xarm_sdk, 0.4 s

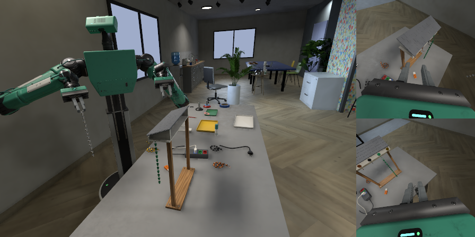R 555 -213 1199, 77 17 -62, 21 -98 0, 13. L 550 221 1201, 77 -17 -61, -21 -98 0, 32. Base. Camera 1486 -134 1433, -86 38 -35, 42 91 -5
right.set_servo_cartesian([555.2, -212.5, 1198.8, 179.6, -51.8, 12.7])
right.set_gripper_position(104)
left.set_servo_cartesian([550.4, 220.9, 1200.6, 179.9, -52.4, -12.0])
left.set_gripper_position(244)
base.move(0.0, 0.0, 0.0)

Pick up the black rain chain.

right.set_servo_cartesian([556.0, -214.6, 1198.0, 179.8, -51.7, 12.5])
right.set_gripper_position(55)
left.set_servo_cartesian([552.5, 229.4, 1190.8, 180.1, -52.3, -11.6])
